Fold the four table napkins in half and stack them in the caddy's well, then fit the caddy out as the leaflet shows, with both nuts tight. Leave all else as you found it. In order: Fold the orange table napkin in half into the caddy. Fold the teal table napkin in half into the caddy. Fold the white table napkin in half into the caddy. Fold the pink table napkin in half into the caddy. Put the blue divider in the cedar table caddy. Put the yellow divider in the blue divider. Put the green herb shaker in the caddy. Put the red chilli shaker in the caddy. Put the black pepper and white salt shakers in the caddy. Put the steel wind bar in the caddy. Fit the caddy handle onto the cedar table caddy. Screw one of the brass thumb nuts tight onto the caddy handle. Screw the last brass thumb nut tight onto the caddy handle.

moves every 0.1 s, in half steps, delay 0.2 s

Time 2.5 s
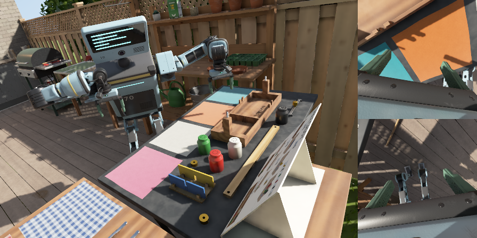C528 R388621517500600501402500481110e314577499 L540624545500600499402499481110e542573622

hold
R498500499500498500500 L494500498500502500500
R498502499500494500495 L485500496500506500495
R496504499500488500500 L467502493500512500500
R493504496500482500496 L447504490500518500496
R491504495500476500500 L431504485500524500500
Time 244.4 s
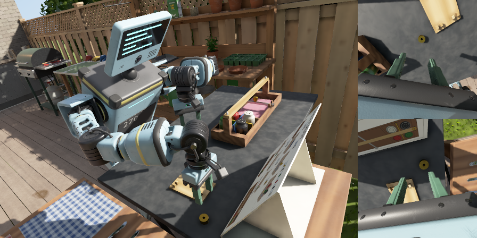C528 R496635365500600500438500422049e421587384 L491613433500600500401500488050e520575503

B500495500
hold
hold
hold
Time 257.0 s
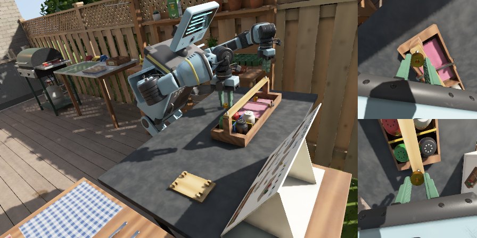C528 R534611466500600500578500437028e460575456 L607609558500600500511500401028e601576632

R499510496 L500510500
R499514496 L500512500
R501516498500498500500 L500514500
R501514498 L500512500
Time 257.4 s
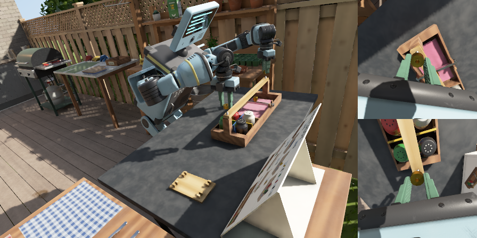C528 R534612466500600500578500437028e460576456 L607610558500600500511500401028e601577632

R501512498 L500510500
R498508499 L500508500
R500506500 L500506500
hold
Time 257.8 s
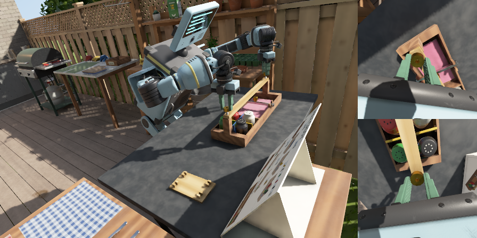C528 R534615466500600500578500438028e460578455 L607613558500600500511500401028e601578632

R500500500
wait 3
R500500500
R500502500
R500504500
R500504500
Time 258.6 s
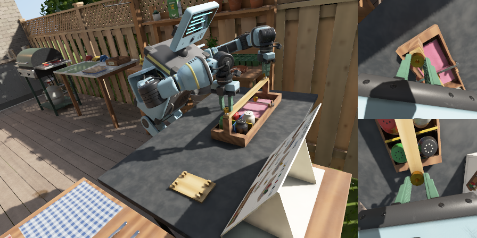C528 R534616466500600500578500438028e459578455 L607614558500600500511500401028e601579632

R500504500
R500504500
R500504500
R500504500
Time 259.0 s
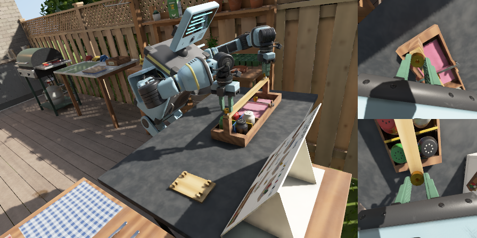C528 R534616466500600500578500438028e459578455 L607614558500600500511500401028e601579632

R500504500
R500504500
R499506502
hold
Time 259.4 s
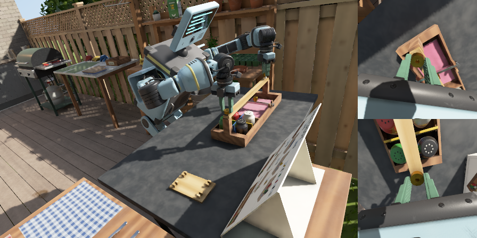C528 R534618466500600500578500438028e459579455 L607614558500600500511500401028e601579632

R500504500
R500502500
hold
hold
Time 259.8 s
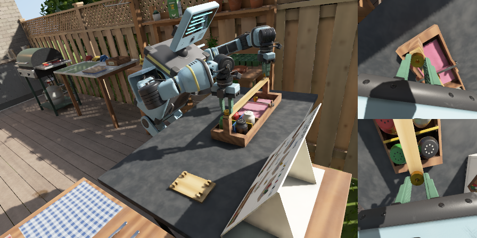C528 R534618466500600500578500438028e459579455 L607614557500600500511500401028e601579632

R500502500500500500506
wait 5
R500502500500508500500
R500502500500520500500
R500502500500528500500
R500502500500530500500
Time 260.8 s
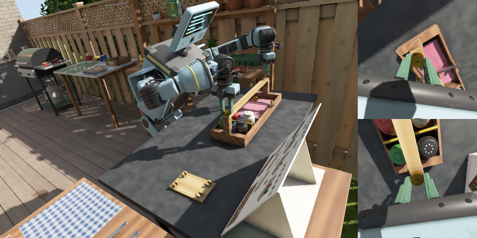C528 R534618466500600500574500433028e459579455 L607614558500600500511500401028e601579632

R500502500500532500500
R500502500500532500500
R501502498500532500500
R501502498500532500500
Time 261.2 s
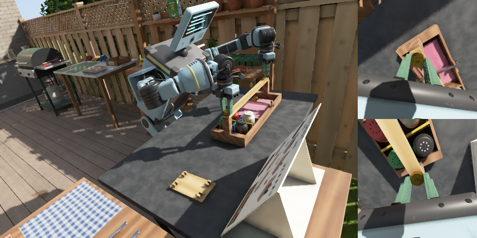C528 R534618466500600500559500419028e459579455 L607614558500600500511500401028e601579632

R501502498500532500500
R500502500500532500500
R500502500500532500500
R500502500501532498500
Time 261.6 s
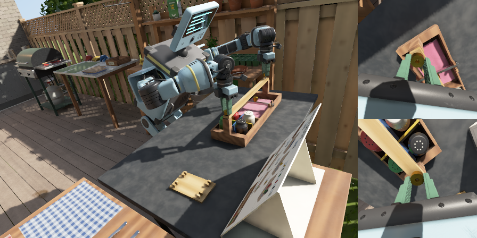C528 R534618466500600500536500407028e459579455 L607614558500600500511500401028e601579632

R500502500501532498500
R500502500500532500500
R500502500500532500500
R500502500500532500500
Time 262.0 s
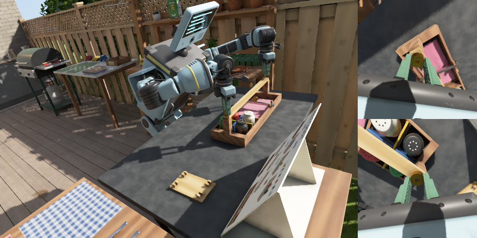C528 R534618466500600500514500401028e459579455 L607614558500600500511500401028e601579632

R500502500500530500500
R500502500500530500500
R500502500500524500500
R501502498500512500500
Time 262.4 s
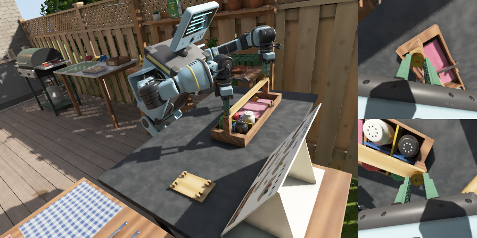C528 R534618466500600500491500400028e459579455 L607614558500600500511500401028e601579632

R501502498500504500500
hold
hold
R500502500500518500500
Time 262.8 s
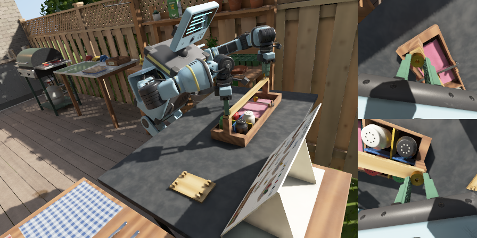C528 R534618466500600500485500401028e459579455 L607614558500600500511500401028e601579632

R500502500500550500500
R500502500500572500500
R500502500500580500500
R500502500500582500500
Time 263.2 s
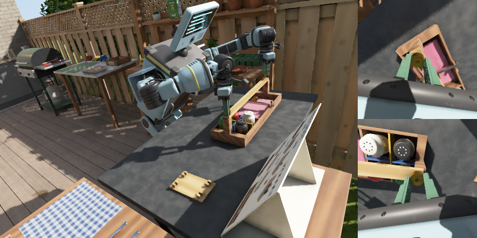C528 R534618466500600500456500410028e459579455 L607614558500600500511500401028e601579632

R501502498501584498500
R501502498501584498500
R501502498500582500500
R501502498500582500500
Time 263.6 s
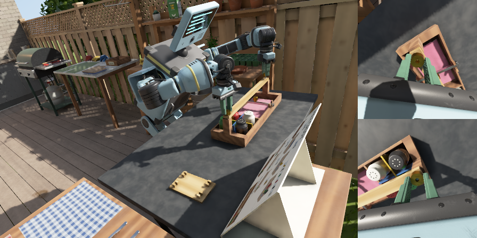C528 R534619466500600500412500452028e459579455 L607614558500600500511500401028e601579632

R501502498500580500500
R501502498500582500500
R501502498501582498500
R501502498501582498500
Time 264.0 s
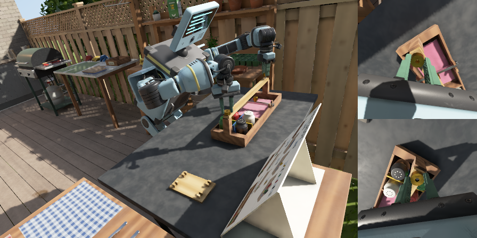C528 R534619466500600500401500511028e460579455 L607614558500600500511500401028e601579632

R501502498500582500500
R501502498500582500500
R501502498500564500500
R501502498500530500500
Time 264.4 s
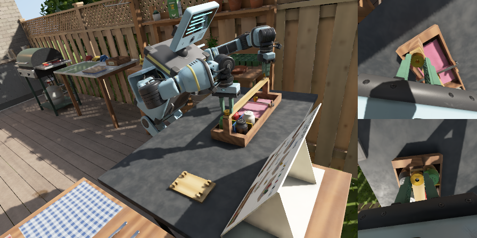C528 R535619466500600500420500559028e460579455 L607614558500600500511500401028e601579632

R501502498498508499500
hold
hold
R500500500500500500515
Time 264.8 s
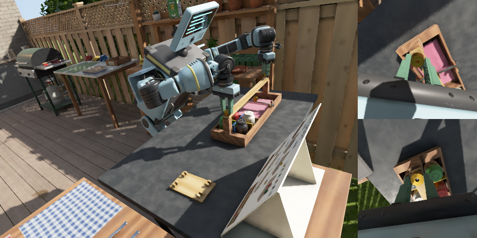C528 R535619466500600500434500575028e460579455 L607614558500600500511500401028e601579632

hold
hold
hold
hold
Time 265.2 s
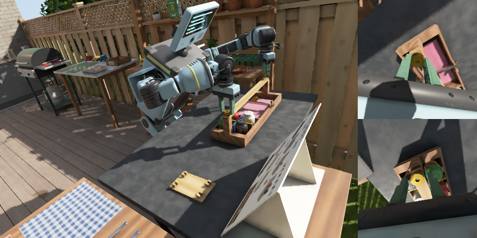C528 R535619466500600500434500575043e460579455 L607614558500600500511500401028e601579632

hold
R500500500500476500500
R500500500500438500500
R500500500500410500500
R499500498500400500500
R499500498500398500500
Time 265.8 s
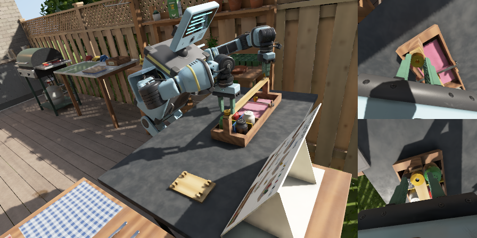C528 R535619466500600500415500553043e460580455 L607614558500600500511500401028e601579632

R501500498500398500500
R500500500500400500500
R500500500499398502500
R498500499498400501500
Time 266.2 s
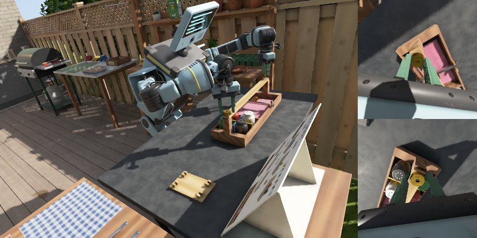C528 R535619466500600500402500481043e460583455 L607614558500600500511500401028e601579632

R500500500500398500500
R499502502500400500500
R500500500500400500500
R500498500500400500500
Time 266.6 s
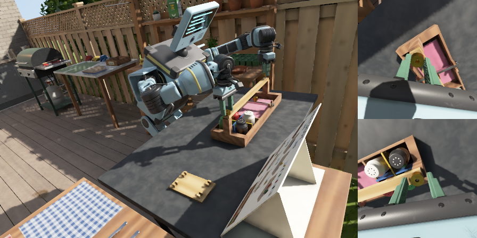C528 R534619466500600500441500419043e461585454 L607614558500600500511500401028e601579632

R500500500500398500500
R499502502500398500500
R499500502499398502500
R500500500498400499500
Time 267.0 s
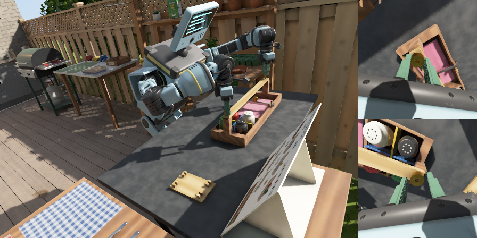C528 R534619466500600500512500401043e461587454 L607614558500600500511500401028e601579632

R500500500498428499500
hold
R500500500500494500500
R501500498
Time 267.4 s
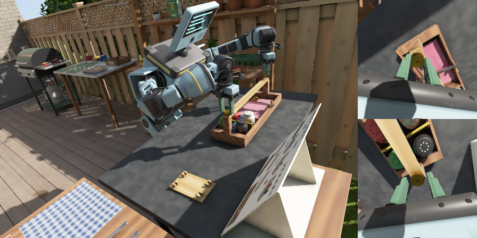C528 R534619466500600500566500425043e462588454 L607614558500600500511500401028e601579632

hold
hold
R500500500500500500497
hold
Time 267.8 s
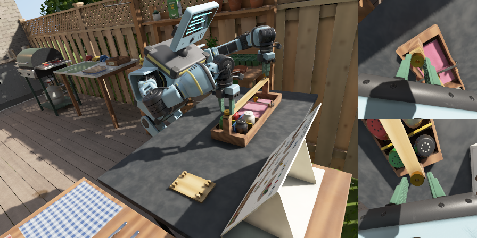C528 R534619466500600500566500425043e462589454 L607614558500600500511500401028e601579632

R502500501500500500497
hold
R499500502500500500497
hold
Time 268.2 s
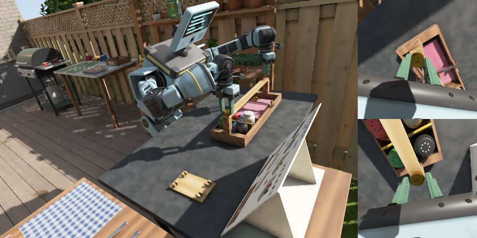C528 R535619466500600500566500425037e462588454 L607614558500600500511500401028e601579632

R500500500500500500497
hold
R500500500500500500497
hold
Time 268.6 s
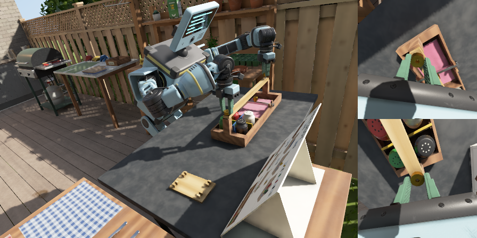C528 R534619466500600500566500425031e462589454 L607614558500600500511500401028e601579632

R500500500500500500497
hold
R500500500500500500497
R500500500500500500497
R500500500500500500497
R500500500500500500497
R500500500500500500497
R500500500500500500497
R500500500500500500497
R500500500500500500497
R500500500500502500497
R500500500500524500497
R500500500500552500497
R501500498500570500500
